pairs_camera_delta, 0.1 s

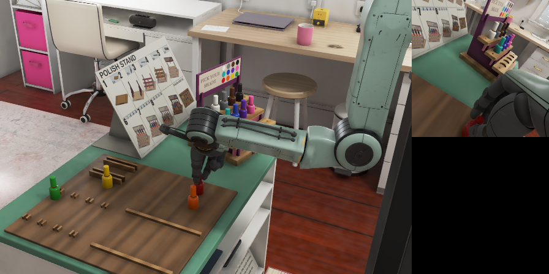R -17 103 1331, -18 83 53, 40 -43 81, 8, tips 19 41 149, 31 67 150, 8 67 150, -13 48 79. Base. Camera 803, 2 -88 -48

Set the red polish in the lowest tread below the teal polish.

position x=+0 y=-1 z=+0 grip=-8 thumb thumb_x=+1 thumb_y=+11 thumb_z=-3 index index_x=-1 index_y=-6 index_z=-2 middle middle_x=+0 middle_y=-2 middle_z=-2 ring ring_x=+0 ring_y=+0 ring_z=-4 | base forward=+0 left=+0 turn_left=+0.0
